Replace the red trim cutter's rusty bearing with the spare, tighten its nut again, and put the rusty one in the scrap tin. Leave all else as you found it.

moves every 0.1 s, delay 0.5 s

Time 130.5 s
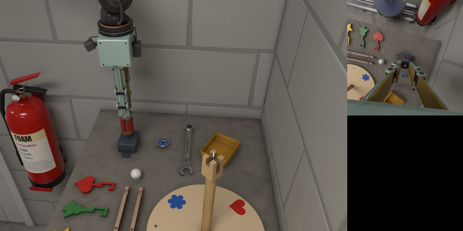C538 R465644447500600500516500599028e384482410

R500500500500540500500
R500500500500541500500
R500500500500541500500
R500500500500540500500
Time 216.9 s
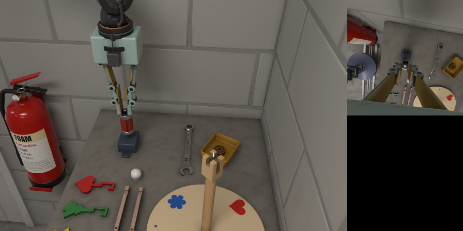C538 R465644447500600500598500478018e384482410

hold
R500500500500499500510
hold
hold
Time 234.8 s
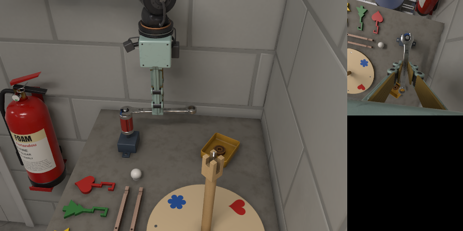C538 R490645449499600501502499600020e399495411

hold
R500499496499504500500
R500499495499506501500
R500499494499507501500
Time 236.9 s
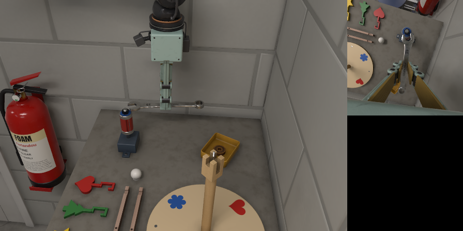C538 R497640451499600501495499600019e402498412

R513523492500467499500
R513523493500467498500
R514525492500467499500
R513526492500468499500
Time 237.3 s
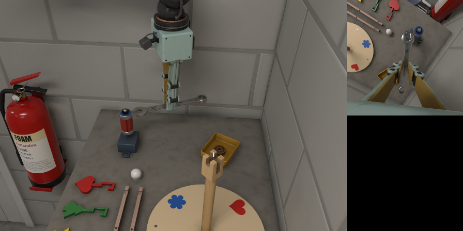C538 R500642449498600500464499593019e405502411

R512531492500470499500
R511533493500473499500
R508535495500480499500
R505535497500487499500
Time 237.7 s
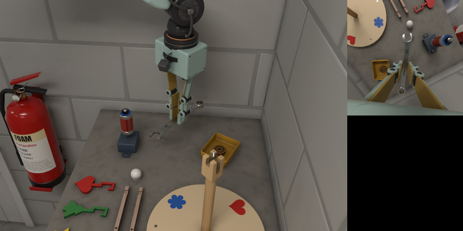C538 R507653446498600500423499564019e412509411

R502529499500494498500
R500521500500498499500
R499510500
R500503500500500499517
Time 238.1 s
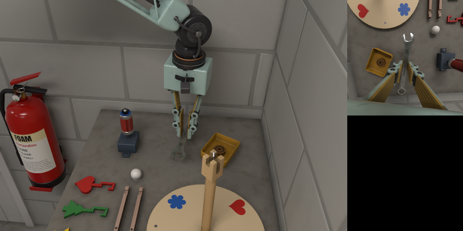C538 R512668442498600499402498519019e420521411

hold
hold
hold
hold
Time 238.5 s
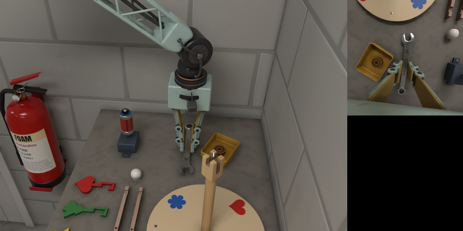C538 R513680442499600499401499510019e423526412

hold
hold
hold
hold
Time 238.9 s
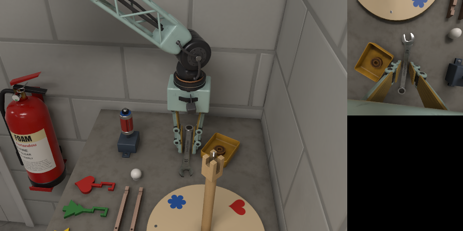C538 R513680442500600499401500510036e423525412

R500500501
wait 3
R500489500
R500477500
R498464499
R496459499501500498540
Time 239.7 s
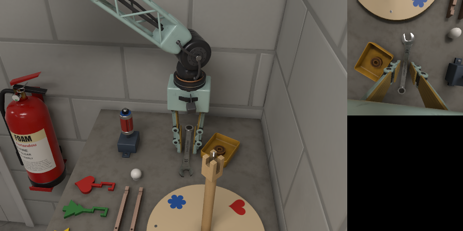C538 R513680442500600499401500510036e423525412

R491455497502500495540
R485454496503500492540
R481457495503500490540
R478459494503500489531
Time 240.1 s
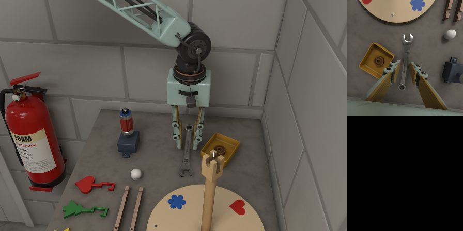C538 R513673442500600499401501510036e421523411

R477459493504500488500
R477459492504500488500
R477461493504500489500
R480466495503500490500
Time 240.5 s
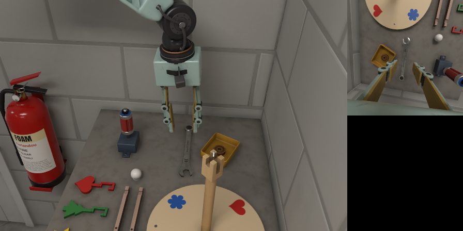C538 R508654440510599503401510511066e410506407

R485474496502500493500
R490482497501500496500
R497492498501500498500
R499498499500500500500
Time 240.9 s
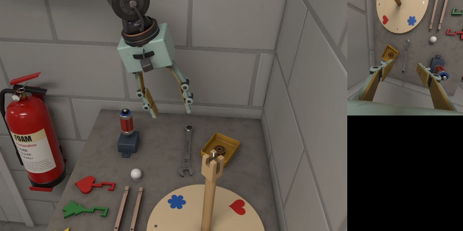C538 R497634437532594510406531512090e384479399

R501500500
hold
hold
hold
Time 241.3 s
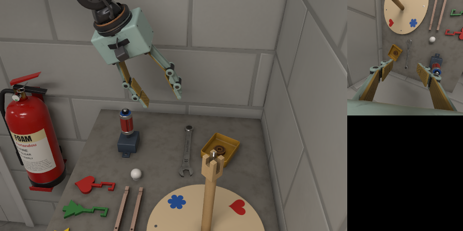C538 R492626436541590512409539513090e374471396

hold
hold
hold
hold
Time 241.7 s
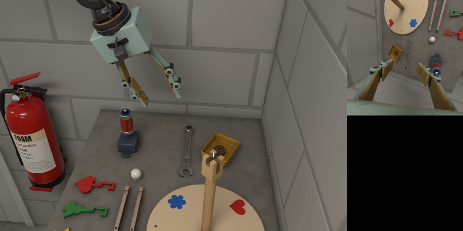C538 R492625436540591512409539513090e374471396

hold
hold
hold
hold
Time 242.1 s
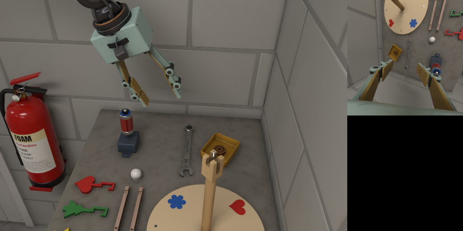C538 R492626436540591512409539513090e374472396

hold
hold
hold
hold
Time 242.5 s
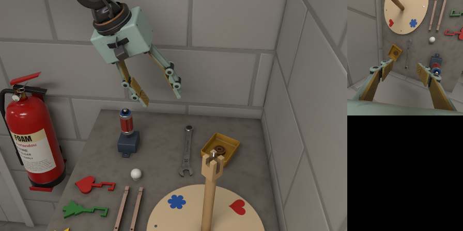C538 R492626436540591512409539513090e374472396

done
